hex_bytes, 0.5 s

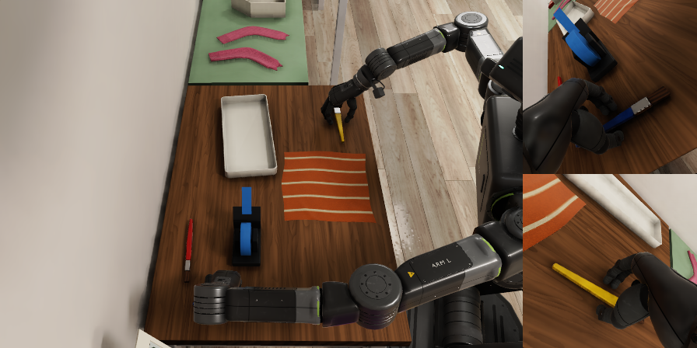R 232 1062 1208, 0 100 -1, -100 0 -1, 35, tips 15 22 124, 24 72 125, 6 72 125, -10 40 66, -22 39 60. L -81 1063 568, 0 100 0, -9 0 -100, 35, tips 15 -22 124, 24 -71 126, 6 -72 125, -10 -40 66, -21 -39 60. Base. Camera 1078, -1 74 68, 100 1 0

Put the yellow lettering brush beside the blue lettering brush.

800800800800800800C4C8028298008007A58017FF7BB801800800800800800800800800800800800800D168017B07FE8028598008068617FC800800800800800800800800800
